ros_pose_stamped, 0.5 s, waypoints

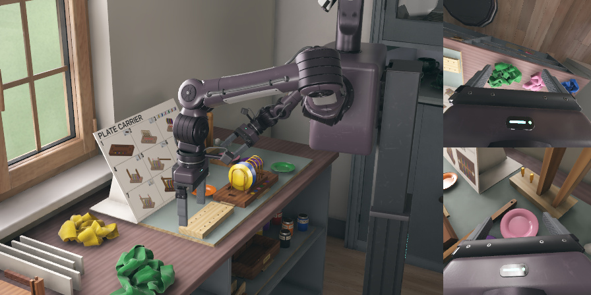R 545 -457 54, 63 51 -58, 63 -78 0, 110. L 332 505 286, 0 0 -100, 0 100 0, 110. Base. Camera -159 1765 973, 29 -88 -36, -95 -32 0
right_pose: {position: {x: 0.5446, y: -0.4566, z: 0.0536}, orientation: {x: -0.839, y: -0.296, z: -0.430, w: 0.153}}
right_gripper: {position: 0.1100}
left_pose: {position: {x: 0.3315, y: 0.5055, z: 0.2857}, orientation: {x: 0.001, y: -1.000, z: 0.001, w: 0.001}}
left_gripper: {position: 0.1100}
base: {forward: 0.0000, left: 0.0000, turn_left: 0.000}

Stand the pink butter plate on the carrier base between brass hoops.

right_pose: {position: {x: 0.5458, y: -0.4583, z: 0.0267}, orientation: {x: -0.839, y: -0.296, z: -0.430, w: 0.154}}
left_pose: {position: {x: 0.3318, y: 0.5053, z: 0.2858}, orientation: {x: 0.001, y: -1.000, z: 0.001, w: 0.001}}
base: {forward: -0.0001, left: -0.0001, turn_left: 0.000}
